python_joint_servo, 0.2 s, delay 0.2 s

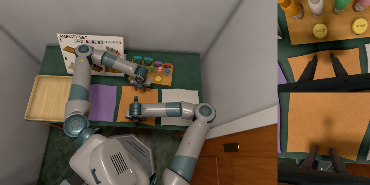R joints 86 -3 -102 123 -101 82 96, 320 100 16, 0 0 -100, 52 -85 0, 45. L joints 78 47 -90 121 -101 87 106, 507 215 18, 0 0 -100, 53 -85 0, 47. Torso joints 631. Base. Camera 156 -47 1161, 27 21 -94, 62 -78 0
right.servo_j([1.493, -0.054, -1.787, 2.151, -1.754, 1.438, 1.676])
right.gripper.move(0.045)
left.servo_j([1.365, 0.812, -1.564, 2.107, -1.771, 1.525, 1.852])
left.gripper.move(0.047)
torso.move(0.631)
base.move(0.000, 0.000, 0.000)

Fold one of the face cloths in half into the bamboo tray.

right.servo_j([1.491, -0.054, -1.791, 2.154, -1.766, 1.436, 1.682])
right.gripper.move(0.041)
left.servo_j([1.361, 0.813, -1.565, 2.104, -1.775, 1.521, 1.849])
left.gripper.move(0.040)
